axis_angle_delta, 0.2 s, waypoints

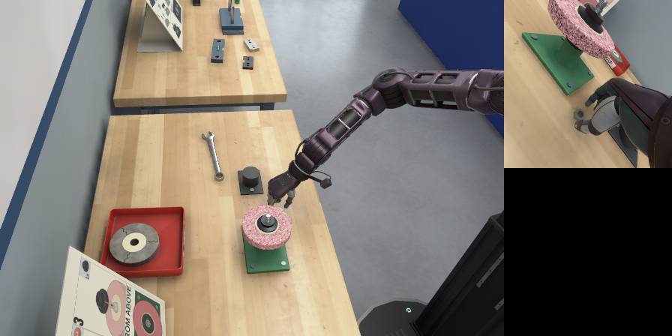R 487 -360 24, 0 0 -100, 100 6 0, 18, tips 13 18 105, 12 61 105, 5 37 62, -8 34 55, -18 33 50. Base. Camera 861 316 940, -27 -65 -71, -94 34 5

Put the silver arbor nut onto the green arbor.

position: 0.0 0.1 -0.9; rotation: 0.12 0.16 0.98 0.5; gripper: 1.8; thumb: 0.0 0.0 0.0; index: 0.0 0.0 0.0; middle: 0.0 0.0 0.0; ring: 0.0 0.0 0.0; little: 0.0 0.0 0.0
base: 0.0 0.0 0.0
